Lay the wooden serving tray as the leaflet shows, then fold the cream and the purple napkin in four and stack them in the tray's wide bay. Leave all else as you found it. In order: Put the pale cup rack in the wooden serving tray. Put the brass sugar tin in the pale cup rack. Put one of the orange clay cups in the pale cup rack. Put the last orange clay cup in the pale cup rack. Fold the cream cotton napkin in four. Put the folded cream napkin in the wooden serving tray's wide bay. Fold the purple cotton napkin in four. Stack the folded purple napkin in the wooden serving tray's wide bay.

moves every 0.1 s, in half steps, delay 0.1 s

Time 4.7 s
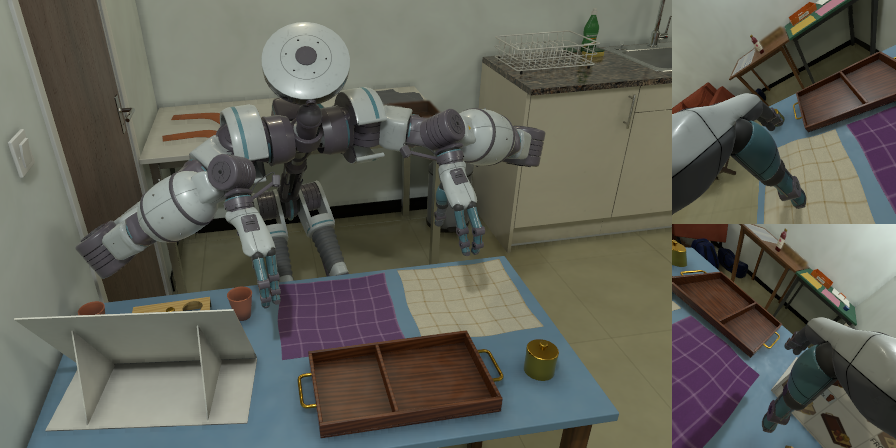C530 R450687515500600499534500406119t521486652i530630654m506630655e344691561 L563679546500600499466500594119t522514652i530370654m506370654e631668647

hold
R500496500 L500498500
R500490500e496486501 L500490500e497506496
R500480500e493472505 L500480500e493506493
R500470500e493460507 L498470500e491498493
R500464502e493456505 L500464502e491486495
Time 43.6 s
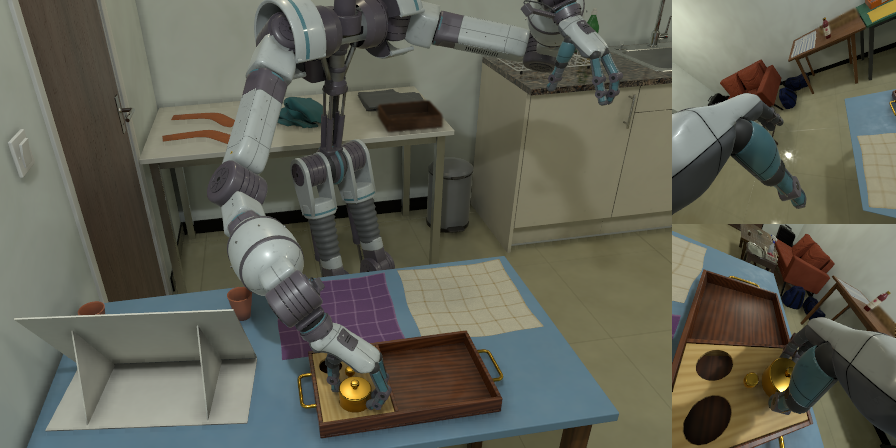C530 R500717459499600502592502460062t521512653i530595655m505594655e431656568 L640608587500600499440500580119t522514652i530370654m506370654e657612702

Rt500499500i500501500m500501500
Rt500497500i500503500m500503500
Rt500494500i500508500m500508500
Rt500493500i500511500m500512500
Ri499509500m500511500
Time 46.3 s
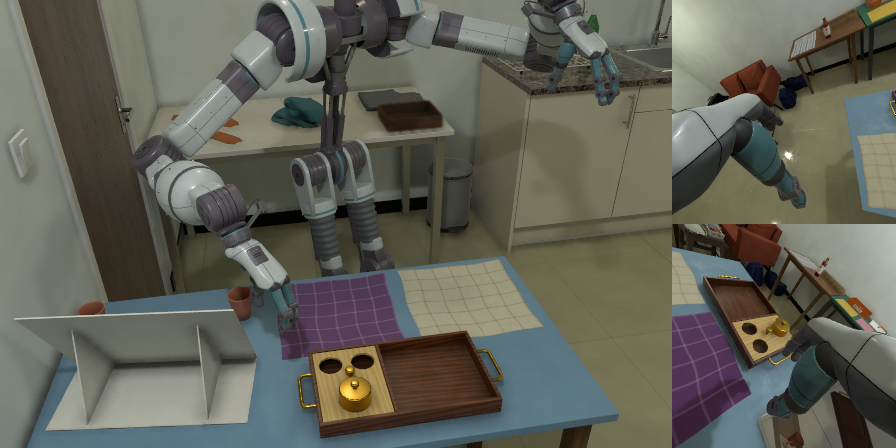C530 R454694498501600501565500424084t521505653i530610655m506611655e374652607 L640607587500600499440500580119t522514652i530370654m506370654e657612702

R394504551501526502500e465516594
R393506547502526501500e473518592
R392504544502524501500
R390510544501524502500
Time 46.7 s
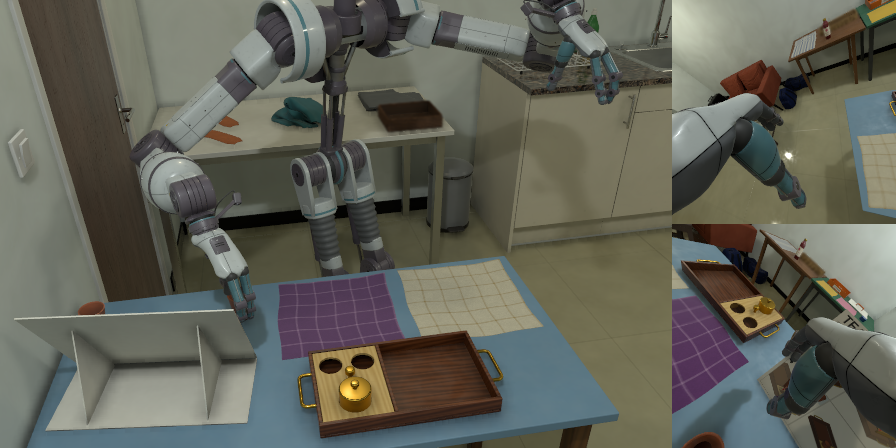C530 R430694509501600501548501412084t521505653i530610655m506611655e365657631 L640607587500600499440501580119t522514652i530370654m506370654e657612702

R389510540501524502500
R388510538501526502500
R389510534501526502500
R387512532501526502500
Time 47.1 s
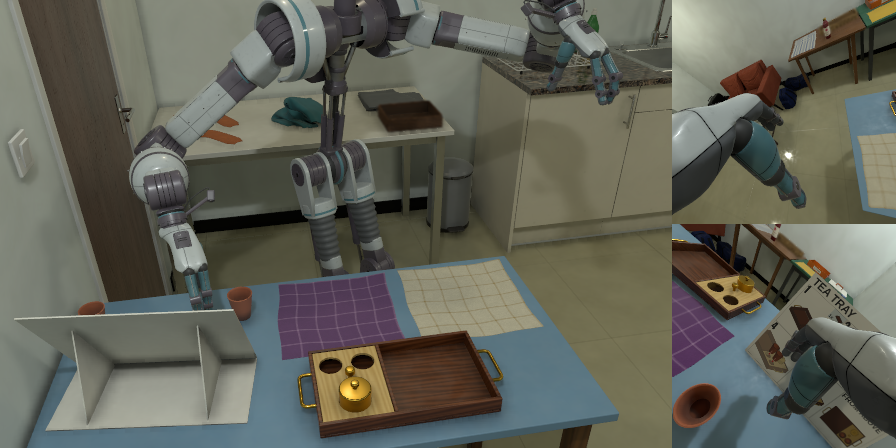C530 R408696517501600501532500405084t521505653i530610655m506611655e363659648 L640607587500600499440500580119t522514652i530370654m506370654e657612702

R386514531501524502500
R388514530501524502500
R387514526501524502500
R389514526501526502500
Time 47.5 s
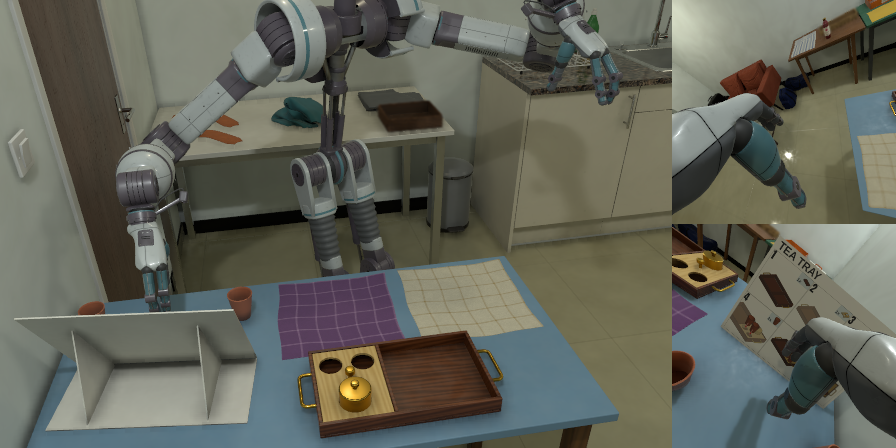C530 R384698523501600500515500401084t521505653i530610655m506611655e363660660 L640607587500600499440500580119t522514652i530370654m506370654e657612702

R388516524501526502500
R388516522501526502500
R385516520501526502500
R388516522501526502500
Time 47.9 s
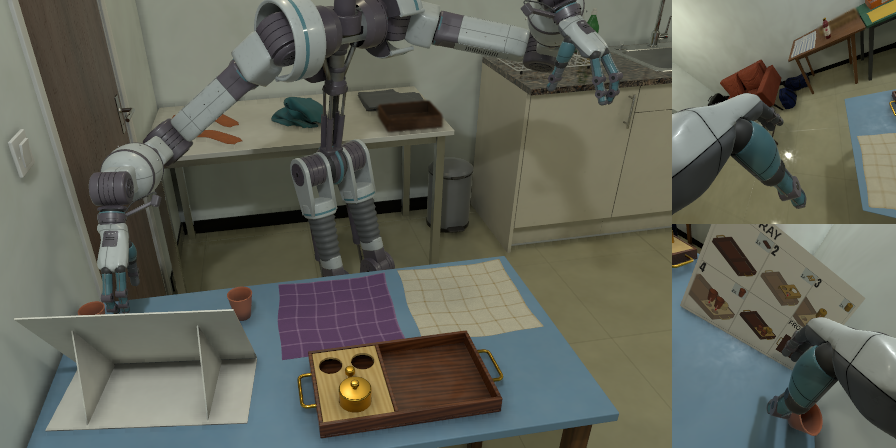C530 R361701527501600501496501400084t521505653i530610655m506611655e363661666 L640607587500600499440500580119t522514652i530370654m506370654e657612702

R394516520501524502500
R401514518501524502500
R425510514501518502500
R453508509499512502500
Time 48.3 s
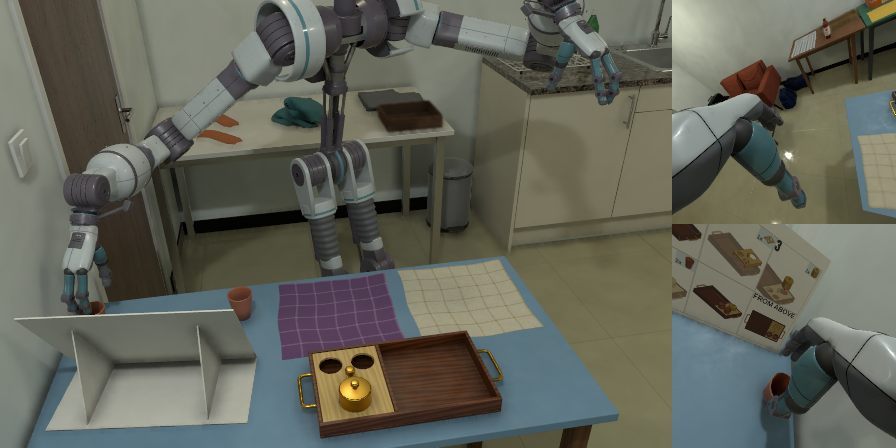C530 R341704531502600501480501402084t521505653i530610655m506611655e363661669 L640607587500600499440500580119t522514652i530370654m506370654e657612702

R478502502499506502500
hold
hold
hold
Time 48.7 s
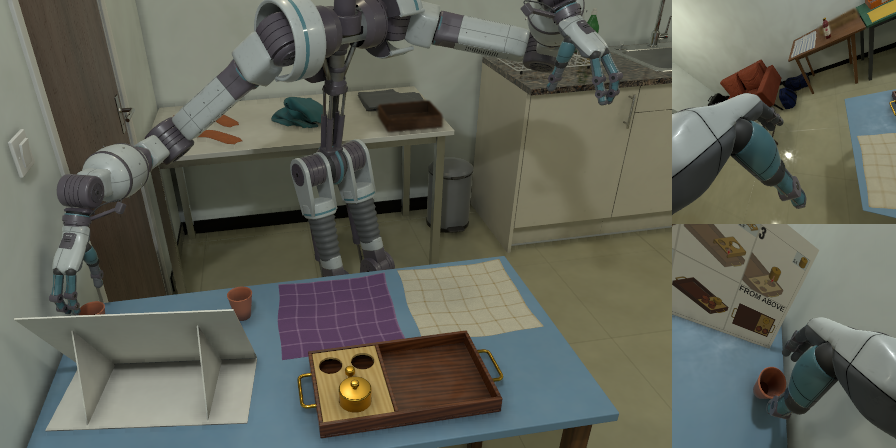C530 R338704531501600500478500403084t521505653i530610655m506611655e364661669 L640608587500600499440500580119t522514652i530370654m506370654e657612702

R504512499
R505524497
R503536495
R501540496
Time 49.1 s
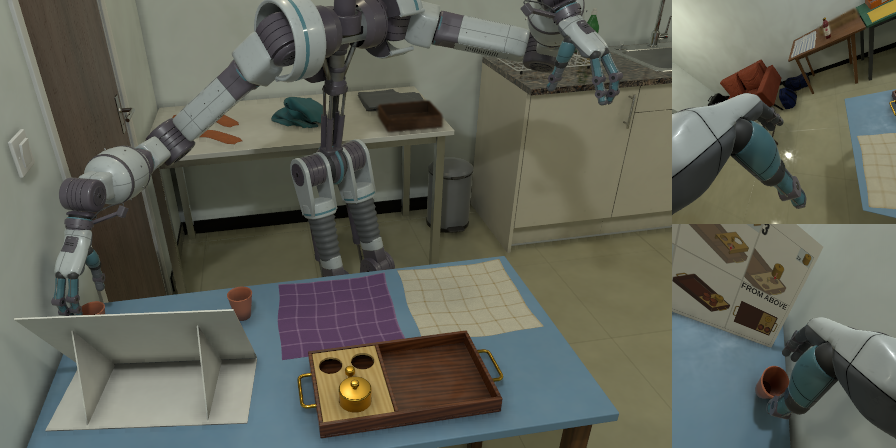C530 R339707531501600500478501402084t521505653i530610655m506611655e364662669 L640607587500600499440500580119t522514652i530370654m506370654e657612702

R502542499
R502540501
R501532502
R500524500
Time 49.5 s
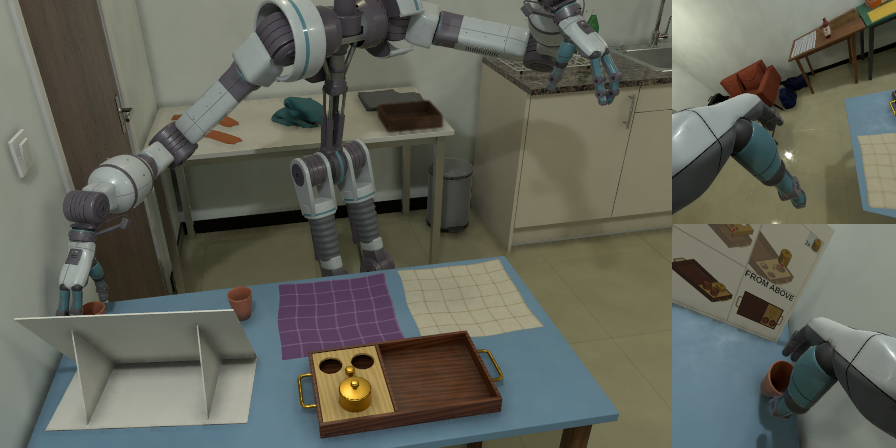C530 R339716531501600500478501403084t521505653i530610655m506611655e367665668 L640607587500600499440500580119t522514652i530370654m506370654e657612702

R500514500
hold
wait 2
Rt500503500i500498500m500497500
Rt500504500i500497500m500495500
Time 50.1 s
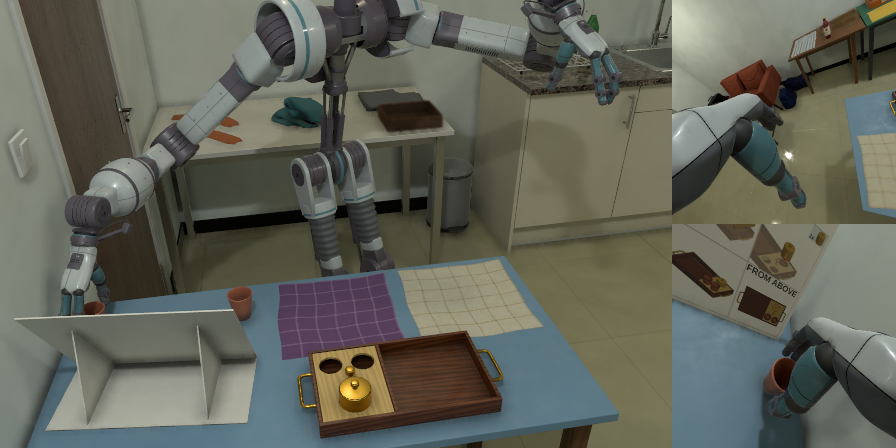C530 R339718531501600500478500402084t521506653i530610655m506611655e367665668 L640607587500600499440500580119t522514652i530370654m506370654e657612702

Ri500497500
Rt500504500i500497500m500495500
Ri500497500m500495500
Rt500504500i500497500m500495500
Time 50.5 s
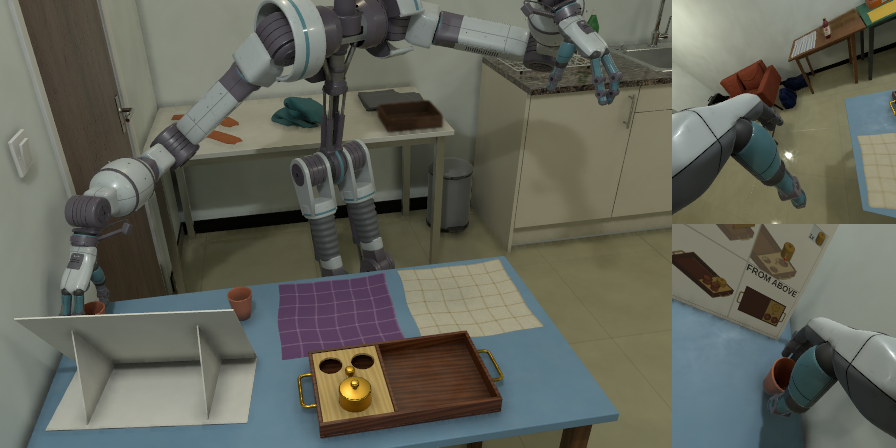C530 R339718531501600500478500402074t521510653i530606655m506604655e367665668 L640608587500600499440500580119t522514652i530370654m506370654e657612702

Rt500503500i500496500m499494500
Rt500504500i500496500m499494500
Rt500504500i500496500m500494500
Rt500504500i500496500m500494500
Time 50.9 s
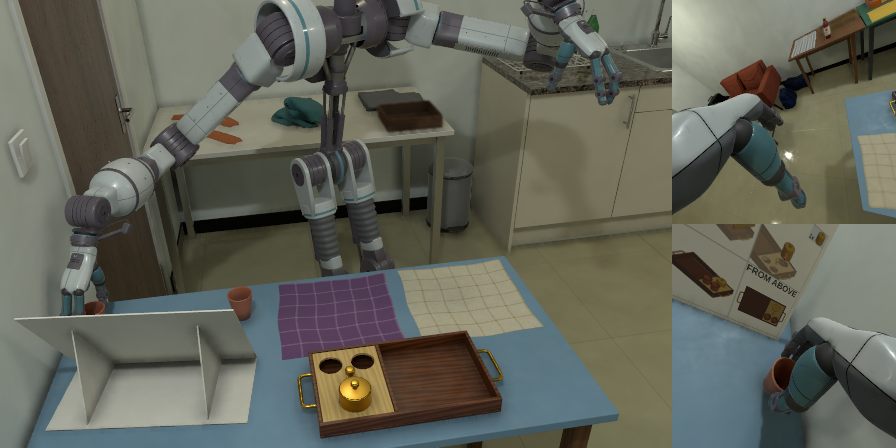C530 R339718531501600500478500402065t522514653i529602655m505597655e367665668 L640607587500600499440500580119t522514652i530370654m506370654e657612702

Rt500504500i500495500m500494500
Rt500504500i500495500m500494500
Rt500504500i500495500m500494500
Rt500499500i500494500m500499500
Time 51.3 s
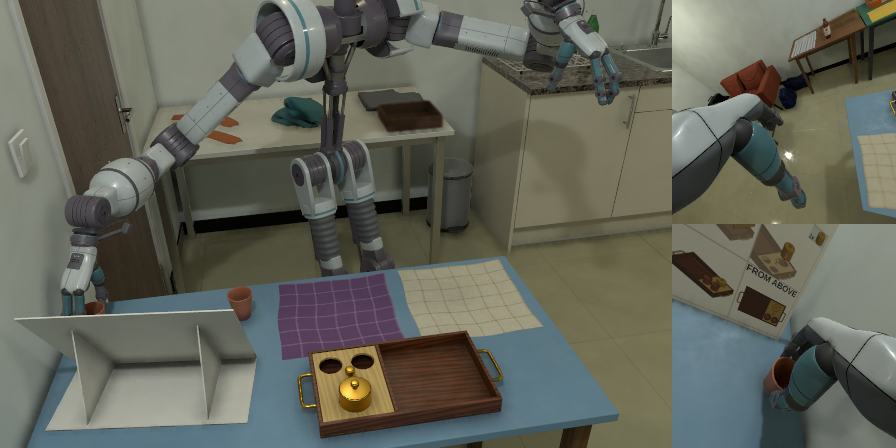C530 R339718531501600500478500402055t522518654i529596655m506590655e367665668 L640607587500600499440500580119t522514652i530370654m506370654e657612702

Ri500494500m500500499
Ri500494500
Ri500494500
Rt500506499i500497499m500497499
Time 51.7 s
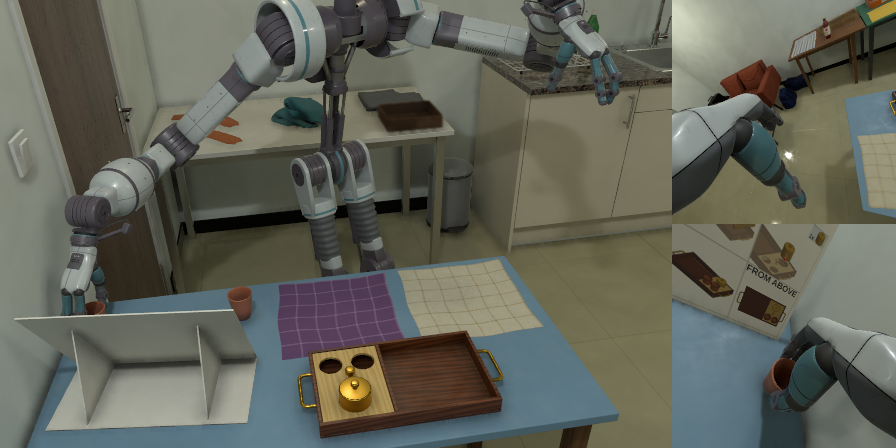C530 R339718531501600500478500402054t521515654i529590655m506590654e367665668 L640607587500600499440500580119t522514652i530370654m506370654e657612702

Rt500512499i500496499m500496499
Rt501516498i500494498m500495499
Rt501513499
Rt501513498i500491498m500494499
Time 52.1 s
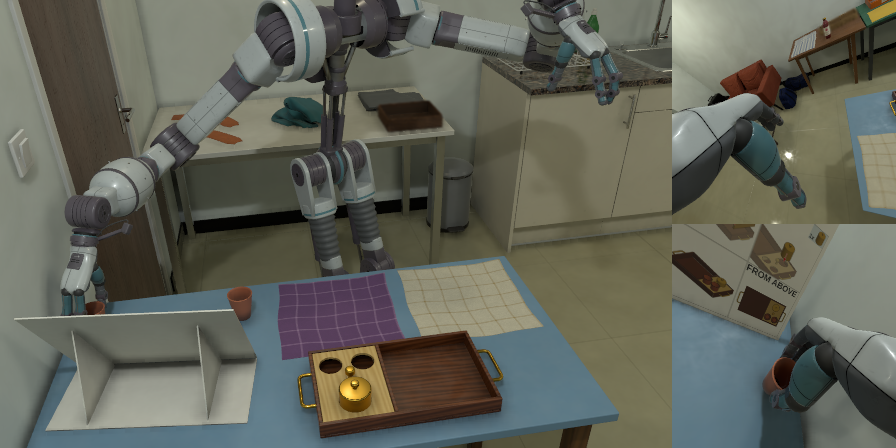C530 R339718531501600500478500402051t522518653i529590655m505589654e367665668 L640607587500600499440500580119t522514652i530370654m506370654e657612702

Rt501513499
hold
hold
R500484500
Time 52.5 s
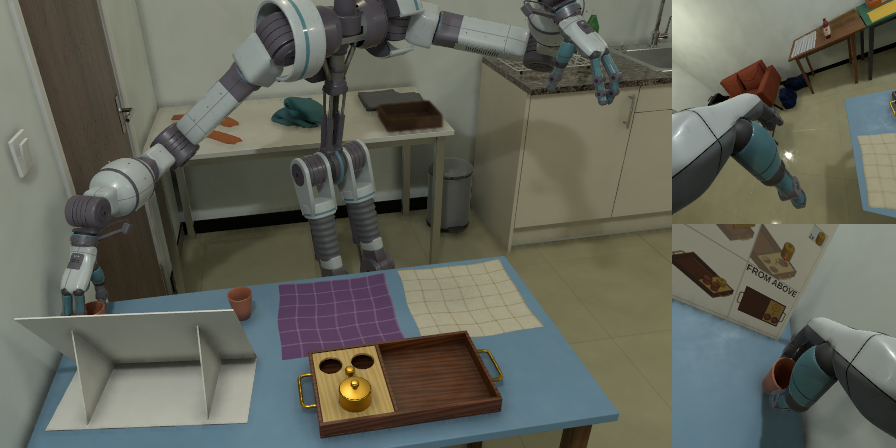C530 R339718531501600500478500402051t522518653i530590654m505588654e367665668 L640607587500600499440500580119t522514652i530370654m506370654e657612702

R504464499
R519442493
R542434489
R572448483
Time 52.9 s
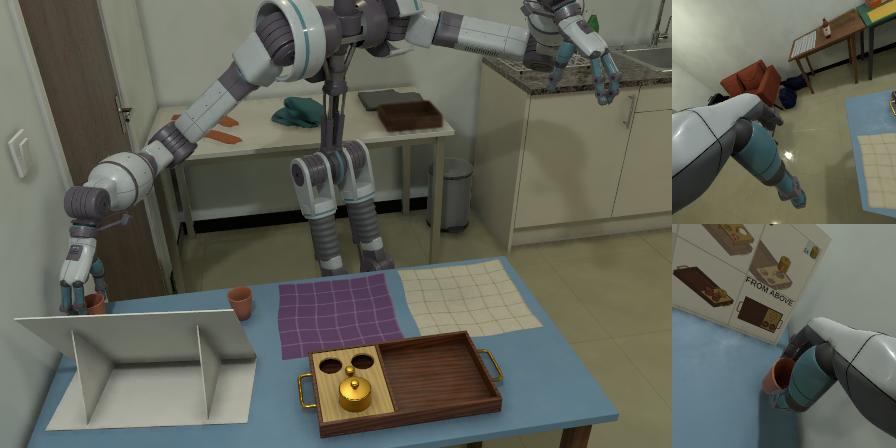C530 R343708530500600500478500402051t522518653i530590654m505588654e366663668 L640607587500600499440500580119t522514652i530370654m506370654e657612702

R596474480
R608490477
R612494476
R611492474
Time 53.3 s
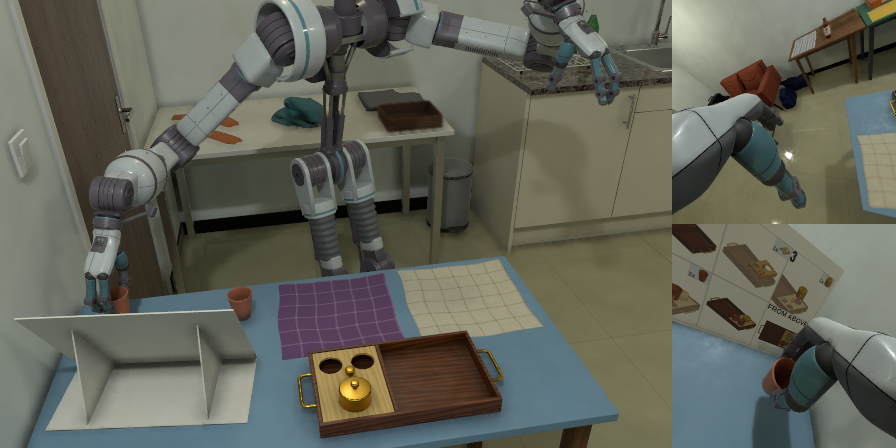C530 R364704526500600500478500403051t522518653i530590654m505588654e369667665 L640608587500600500440500580119t522514652i530370654m506370654e657612702

R609492475
R609492475
R609492475
R611490474e517514454
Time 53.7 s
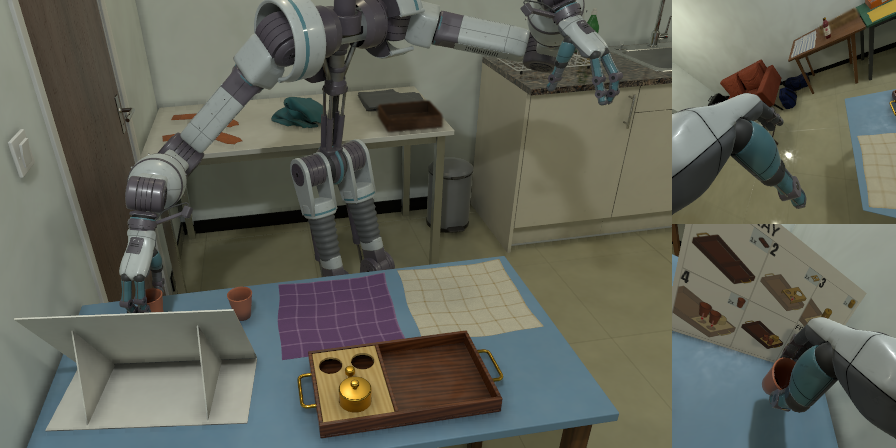C530 R386703521500600500478500403051t522518653i530590654m505588654e373672658 L640607587500600500440500580119t522514652i530370654m506370654e657612702

R609488473
R609488473
R608486471
R608488471
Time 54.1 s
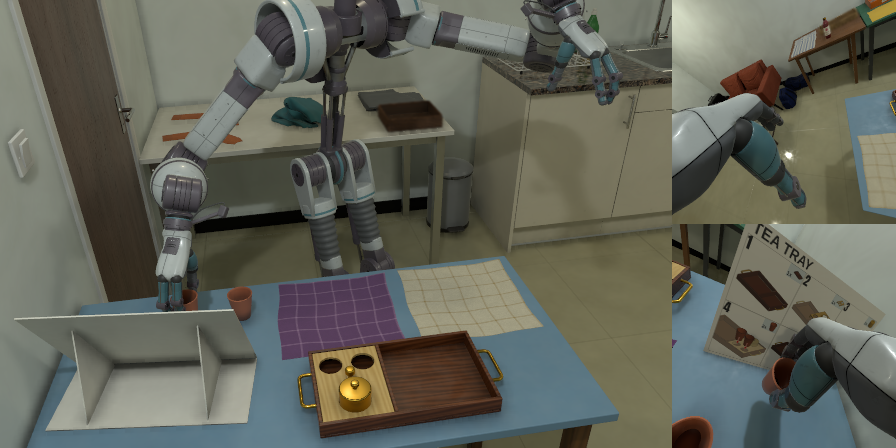C530 R409700515500600500478500403051t522518653i530590654m505588654e378675647 L640607587500600499440501580119t522514652i530370654m506370654e657612702

R608490469
R607490467
R607492467
R607492465
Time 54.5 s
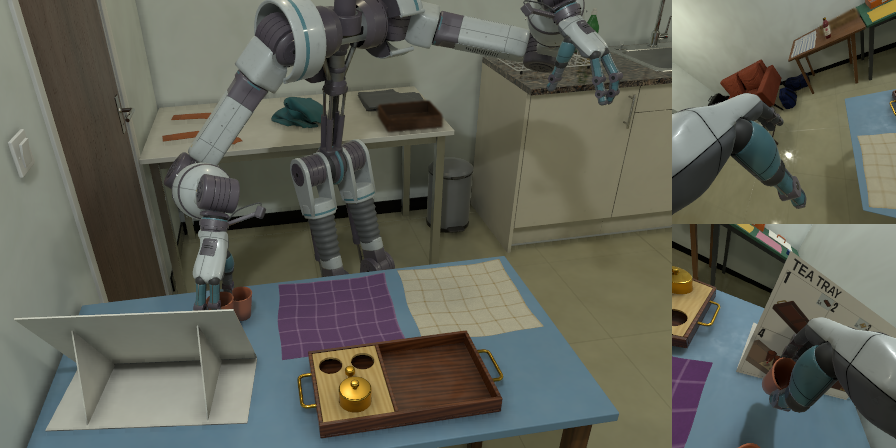C530 R431698509500600500478500403051t522518653i530590654m505588654e385678633 L640607587500600500440500580119t522514652i530370654m506370654e657612702

R606494463e547508427
R606498461e553506426
R605502459
R605506457
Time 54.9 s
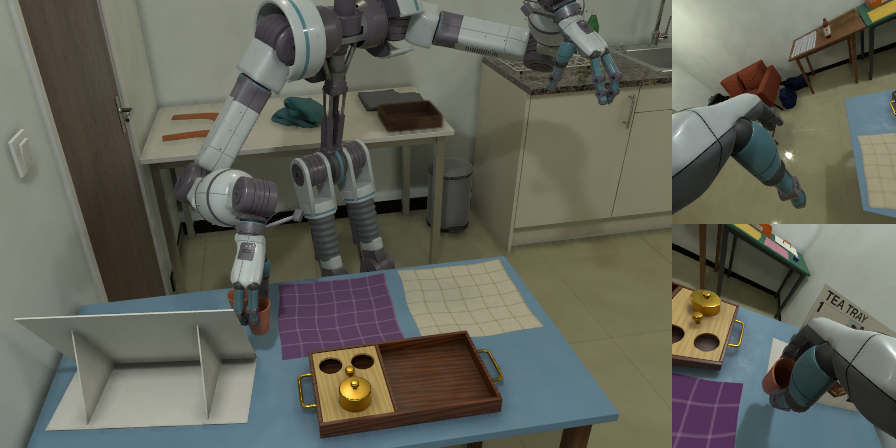C530 R452698501500600501477501403051t522518653i530590654m505588654e396680618 L640607587500600500440500580119t522514652i530370654m506370654e657612702

R604510456
R602516454
R599520453
R591524455
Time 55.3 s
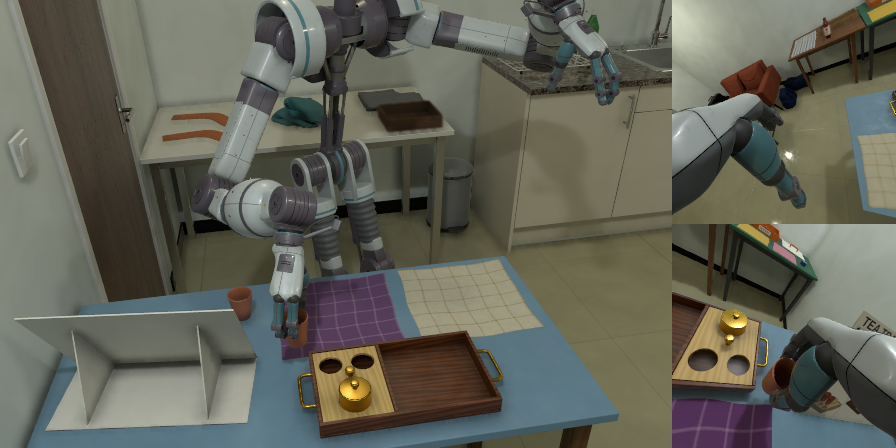C530 R473701491500600501477501403051t522518653i530590654m505588654e412682605 L640608587500600500440500580119t522514652i530370654m506370654e657612702

R582526457
R560522467t499513499i500492499m501495499
R538514479
R514506492
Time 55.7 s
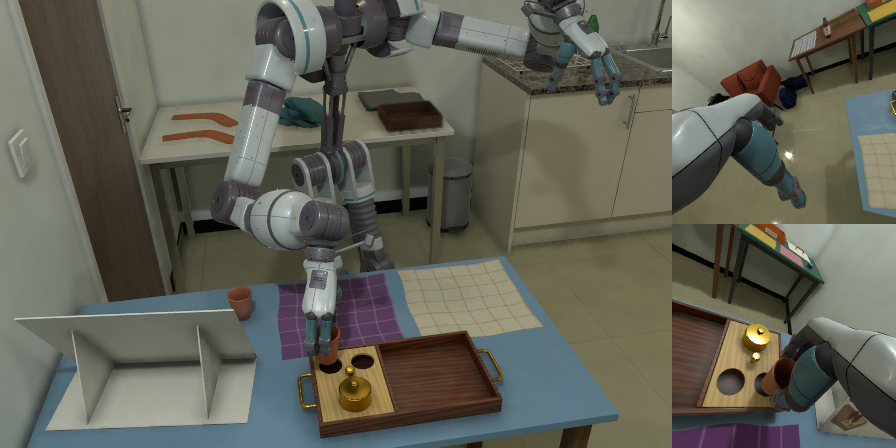C530 R486705484500600501477501403051t521518653i530590654m506589654e423683599 L640608587500600500440500580119t522514652i530370654m506370654e657612702

hold
hold
hold
Rt501514498m500494498
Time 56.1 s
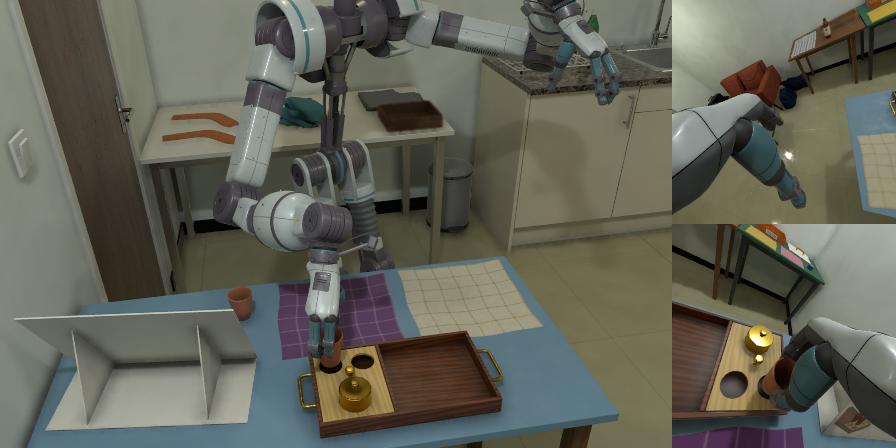C530 R487705484500600500477501403051t521518653i530589655m506589655e425683598 L640607587500600499440500580119t522514652i530370654m506370654e657612702

R502504499501500504500
R501508498504500507500
R501510498e501492489
R500510500
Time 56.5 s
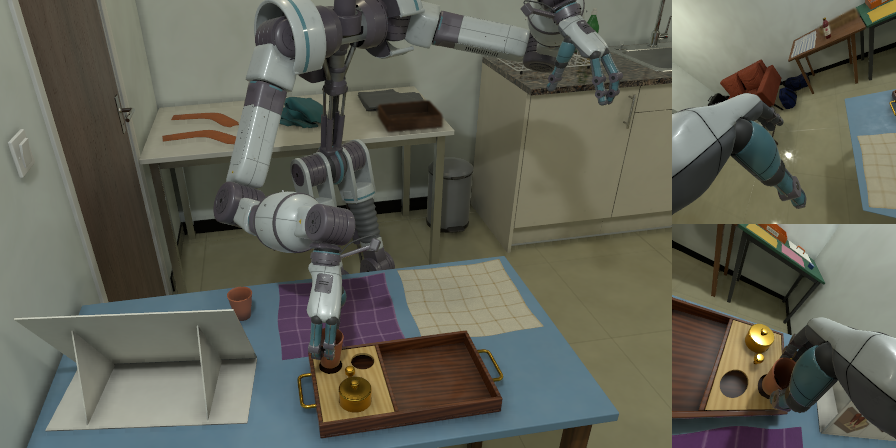C530 R487706484497600502477501403050t521518653i530590655m506588654e425683598 L640607587500600499440500580119t522514652i530370654m506370654e657612702

R500512500
R500512500
R500512500
R500510500
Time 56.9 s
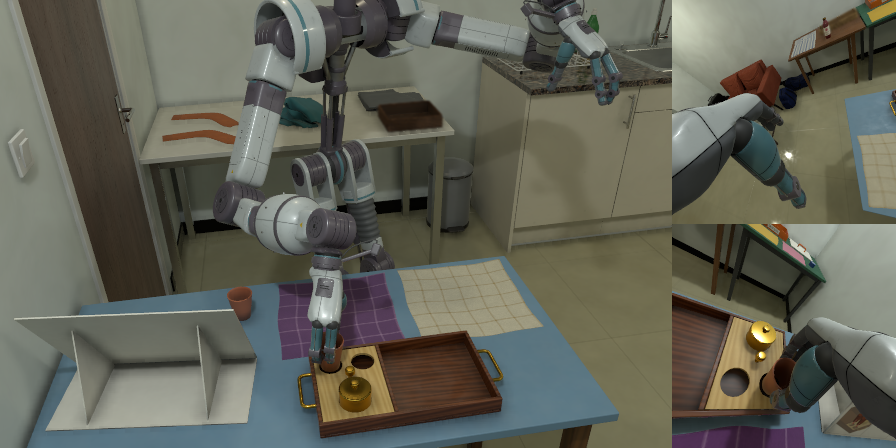C530 R487709484497600502477502403050t521518653i530590655m506588654e425682598 L640607587500600499440500580119t522514652i530370654m506370654e657612702

R500512500
R500512500
R501512502t502513499
R501512502
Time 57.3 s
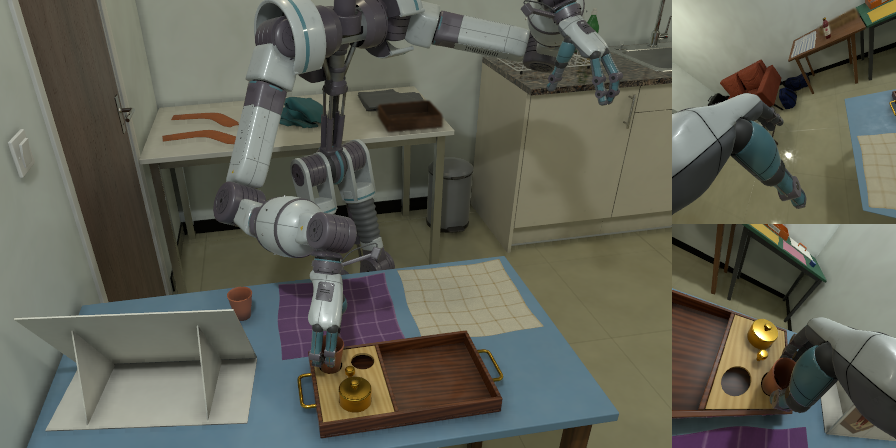C530 R487711484497600502477502403050t521518653i530590655m506588654e425683598 L640608587500600499440500580119t522514652i530370654m506370654e657612702

R500512500
R500512500
R500512500
R500512500
